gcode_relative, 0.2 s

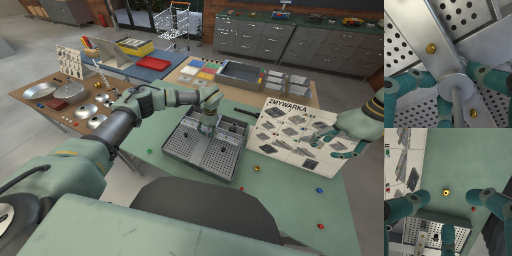R 411 -383 289, 0 0 -100, -87 50 0, 48, tips 0 -32 147, 28 16 147, -28 16 147. L 536 16 100, -1 -1 -100, 97 -25 -1, 35, tips 0 32 146, 14 -15 143, -18 -16 143. Base. Camera 102 13 661, 62 13 -78, 20 -98 0

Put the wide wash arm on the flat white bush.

T1 G91 G1 X0.0 Y0.0 Z0.0 A0.0 B0.0 C0.0 S48.4
T2 G91 G1 X0.4 Y0.1 Z-1.1 A0.0 B0.0 C0.0 S20.1
